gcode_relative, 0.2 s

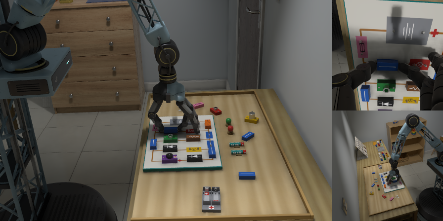R 584 -142 50, 0 0 -100, 100 -6 0, 47, tips 0 -36 176, 30 95 176, 0 34 178, -30 94 176. Base. Camera 578 -1379 708, -1 90 -43, 100 -2 -6

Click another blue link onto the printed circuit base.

G91 G1 X3.5 Y-0.2 Z11.0 A0.0 B-1.3 C0.0 S55.8
M100 (thumb) 0.0 -3.3 0.0
M100 (index) 0.0 2.1 -1.0
M100 (middle) 0.0 2.2 0.0
M100 (ring) 0.0 2.0 -0.9
